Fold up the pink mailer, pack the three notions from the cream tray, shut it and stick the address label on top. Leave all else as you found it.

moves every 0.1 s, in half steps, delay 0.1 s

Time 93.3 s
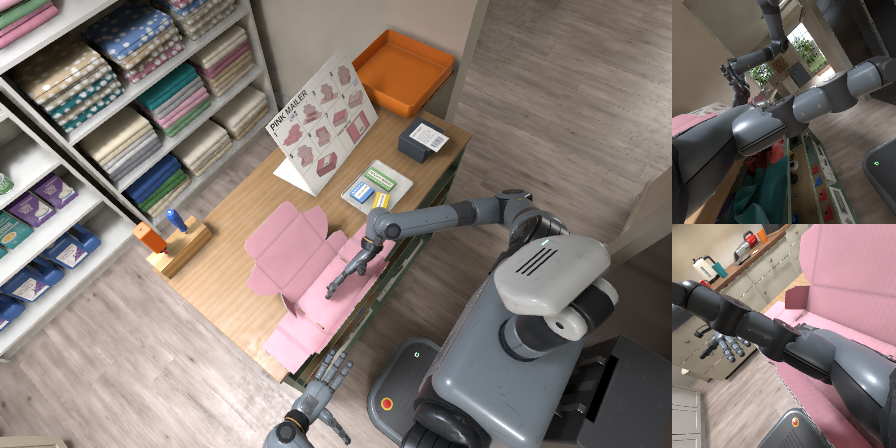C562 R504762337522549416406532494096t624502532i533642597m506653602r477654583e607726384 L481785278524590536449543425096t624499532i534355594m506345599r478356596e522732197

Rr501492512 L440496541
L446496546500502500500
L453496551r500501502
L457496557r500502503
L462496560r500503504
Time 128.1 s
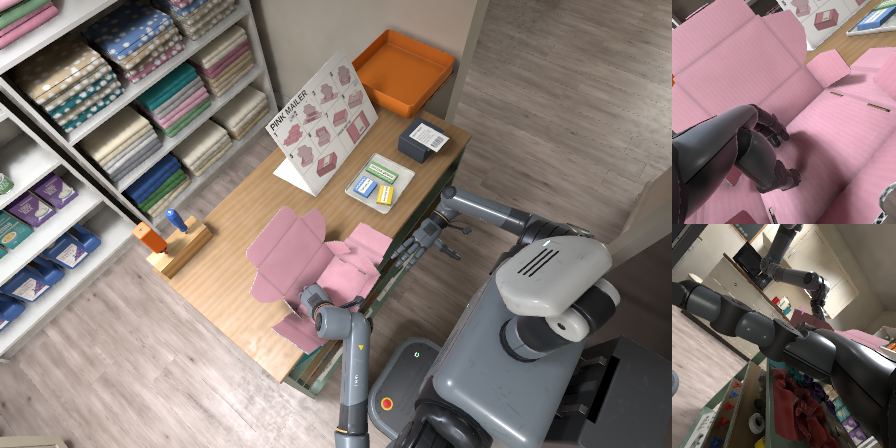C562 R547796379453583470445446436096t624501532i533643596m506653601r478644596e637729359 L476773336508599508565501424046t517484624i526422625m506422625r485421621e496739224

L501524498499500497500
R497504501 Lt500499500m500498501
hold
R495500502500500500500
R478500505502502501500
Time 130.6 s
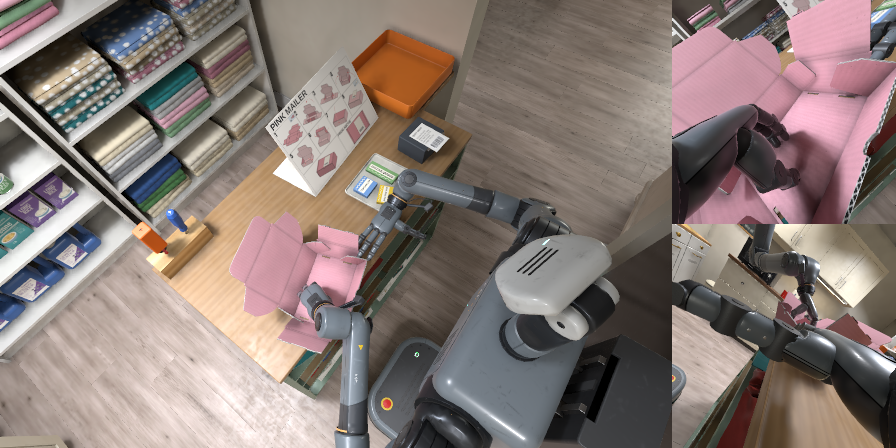C562 R519776384475592470442461428096t624501532i533642597m506653601r478641600e619728378 L475773336507599509565502424045t515483623i526422625m506422625r485421621e497739224

R473496464510500492500i500502498m500496505r500501500 Lt501507501
R479502473508502493500i500503496m500498502r500504496 Lt504504501
R489506486i501504495m500500499r499508490 Lt506502501m500497501
R502512510498500499500i501505494m500504495r500504495 Lt506497500i500501500m500498500
R516518533491500505500i500504496 Lt505489500i500504500m500500499
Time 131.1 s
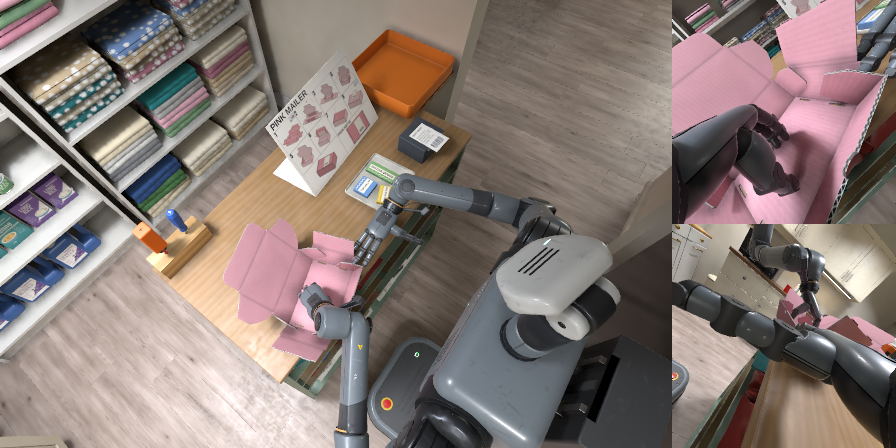C562 R516774380477593473441464427096t624501532i533641598m506651604r479640602e618727378 L476773335508599508564501424052t513491624i526422625m506424625r485421621e496739224

R531520553490500508500r500504495 Lt505482498i499508499m500503499
R538514561488500508500i500499502m500504495 Lt505479498i499509499m500504500
R541496569491500505500i500498502m500502497 Lt505481498i500506499
R540478573496500500500m500500499 L501522503t503487499i500501500m500502500
R532466565494502489500i500499501r500504495 Lt501497500i500496501m500500501
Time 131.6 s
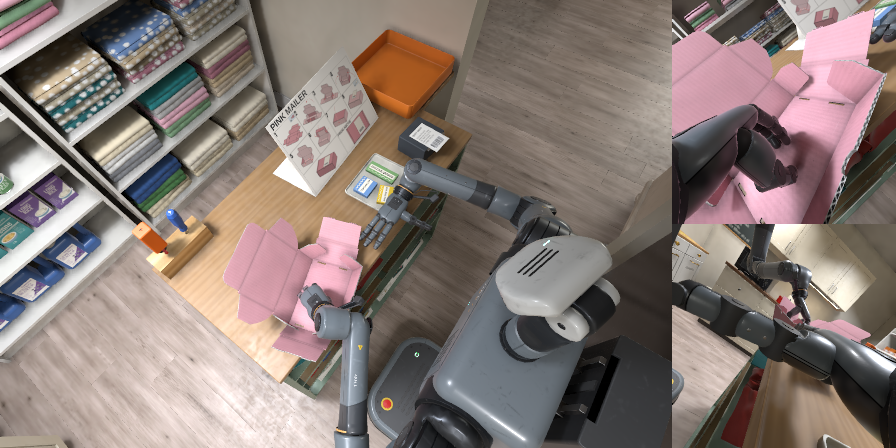C562 R526775394471589464444454431096t624501532i533643596m506656598r478642600e618727378 L476774335508599508565501424031t517475622i526431624m506425623r485422621e496739224

R517460549492504479500 Lt500504501i501495501m500498501
R502460534488506473500m500503496 Lt500505501i500495500
R491464520486506467500r500504495 Lt500507501i500497500m500497501
R484466515486506467500m500503496 L503520499i500497500
R483464514486506467500m500501498r500504495 Lt500508502
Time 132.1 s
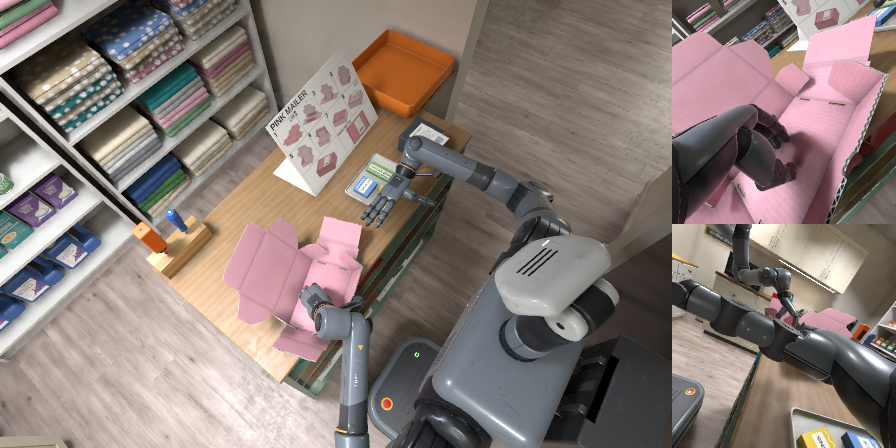C562 R529765403489589456432461438096t624501532i533643596m506655599r478644597e616721386 L476774336508599509565501424032t517474622i526425624m506426623r485423621e497739224

R484462515486506467500r500502497 Lt500508502
R484460515488506468500 Lt500509502
R482460516487508470500m500503496r500499501 Li500499500
R480460515485508469500r500497503e464474526
R479458517485506469500m500503496
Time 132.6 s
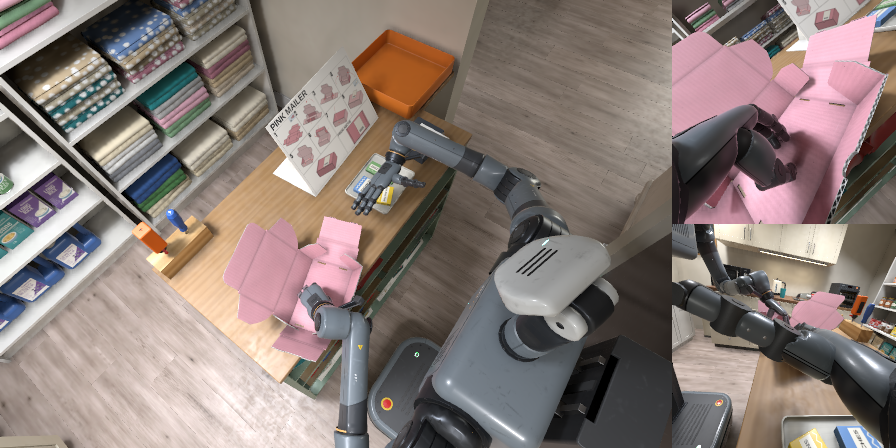C562 R526754407510582444419475447096t624501532i533643596m506654600r478646594e607715393 L476774336508599508565501424034t516475622i526423624m506425623r485423621e496739224

R479460517487506470500m500501498
R485476509493504481500
R494492504
Rm500503496
hold
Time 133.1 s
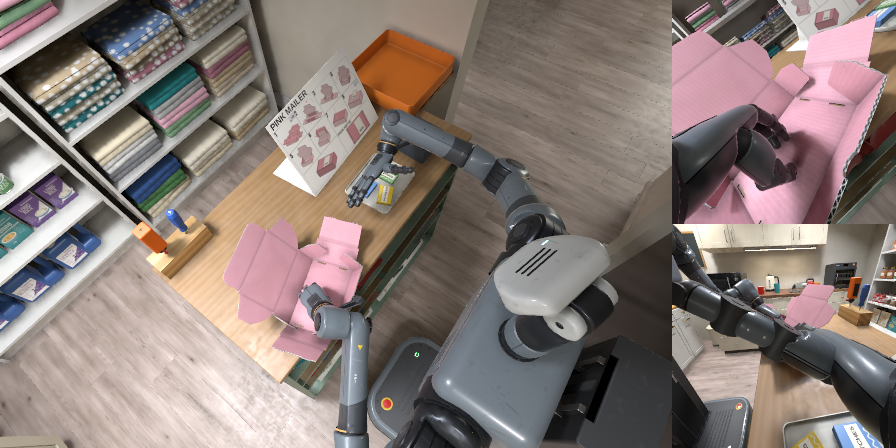C562 R523747409522575438414485452096t624501532i533643596m506653601r478644597e600710397 L476774336508599508565501424034t516475622i526423624m506425623r485423621e496739224

Rm500503496
Rm500501498
R493510510502496505500
R486526527507488519500
R477538540510482526500
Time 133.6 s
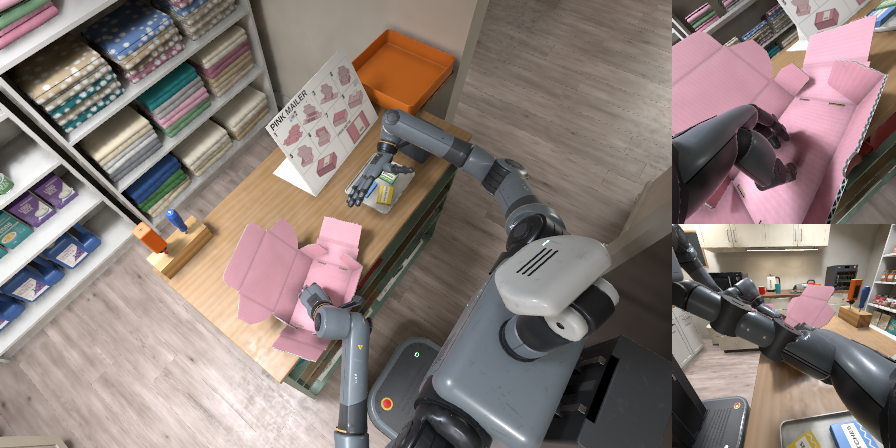C562 R523748410521577439415483450096t624501532i533643596m506654601r478644597e599711397 L476774336508599509565501424034t516474622i526423624m506425623r485423621e496739224

R473540545513482530500
R475542541514482528500
R476546539515482529500m500503495
R479558523514486528500
R486576498511490525500
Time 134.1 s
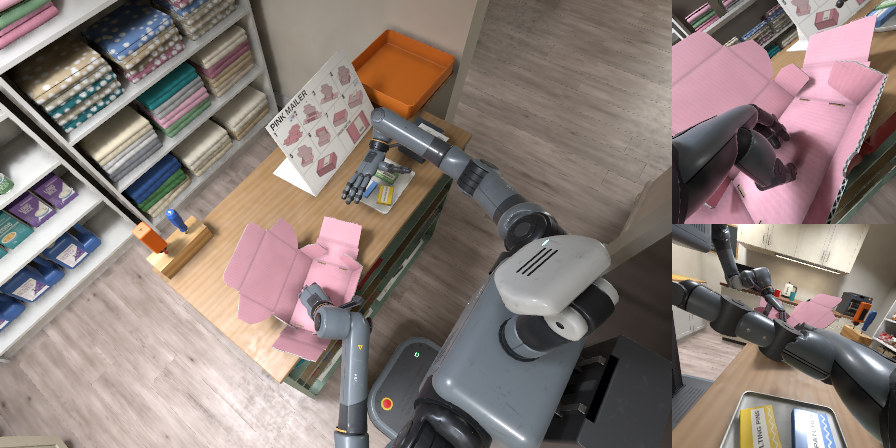C562 R515762422505587452433467433096t624501532i533643596m506654601r478644597e580710397 L476774336508599508565501424034t516475622i526423624m506425623r485423621e496739224

R492586479508494521500
R493582466505496518500
R488568457505498513500
R483548451503498508500
R479530449504498506500
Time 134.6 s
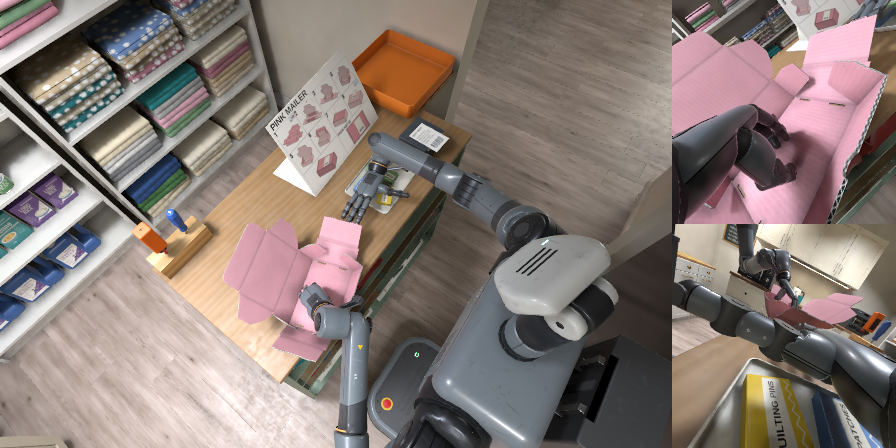C562 R513780414494590456441462429096t624501532i533643596m506654601r478644597e580718392 L476774336508599508565501424034t516475622i526423624m506425623r485423621e496739224

R478522451504498506500e526522486
R480514456503498508500e525516489
R481510459503498508500
R479506460505496509500
R480504462505496509500
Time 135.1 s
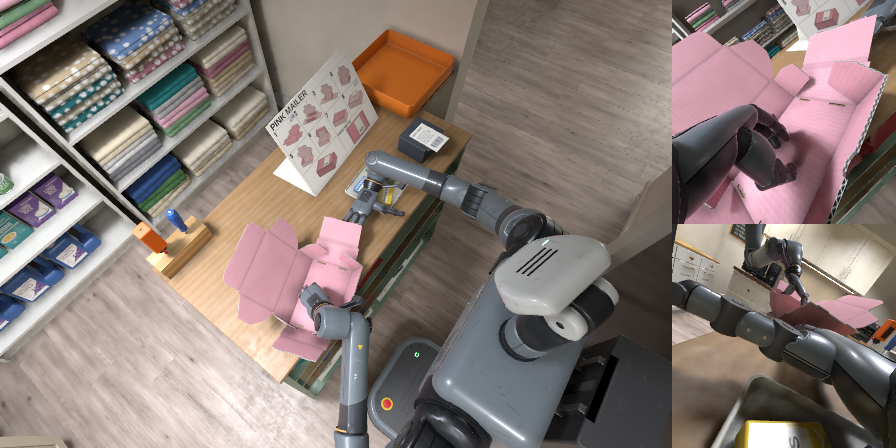C562 R507785401490591459445461426096t624501532i533643596m506654601r478644597e586724388 L476774336508599508565501424034t516475622i526423624m506425623r485423621e496739224

R478498470501492512500
R477488483499484517500
R474478490499478517500
R475474487499480513500m500504494
R479472478501486507500m500504494
